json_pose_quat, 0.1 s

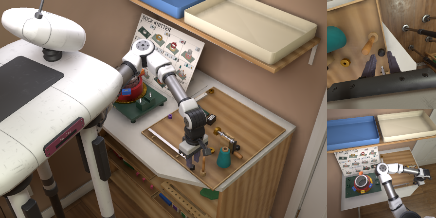R 443 -323 49, 0 1 -100, -97 25 0, 30. Base. Camera -428 -785 1179, 62 42 -66, 55 -84 -2
{"arm": {"position": [0.443, -0.323, 0.049], "rotation": [0.000, -0.613, 0.790, 0.003], "gripper": 0.030}, "base": [0.000, 0.000, 0.000]}

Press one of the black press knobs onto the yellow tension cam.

{"arm": {"position": [0.443, -0.322, 0.049]}}
